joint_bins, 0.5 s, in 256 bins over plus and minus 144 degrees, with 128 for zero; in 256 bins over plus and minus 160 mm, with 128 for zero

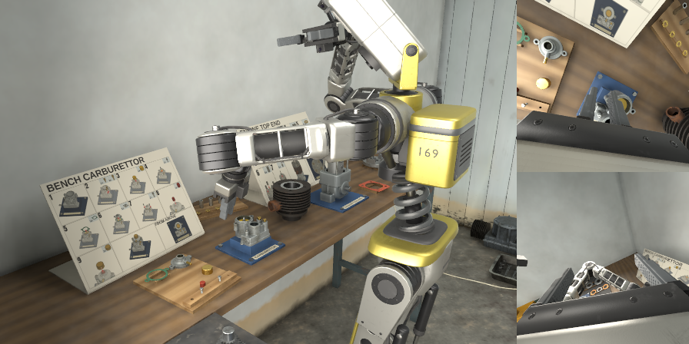R joints 83 10 -30 127 -112 72 44, 294 82 1421, 27 96 -7, 95 -27 -15, 110. L joints 89 56 -106 117 -114 65 77, 443 213 947, 30 -5 -95, 16 -98 10, 22. Torso joints 478. Base. Camera -371 1106 1482, 58 -75 -33, -79 -61 -2

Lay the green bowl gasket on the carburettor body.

128 128 128 128 128 128 128 255 127 134 131 109 143 132 137 50 127 128 128 128
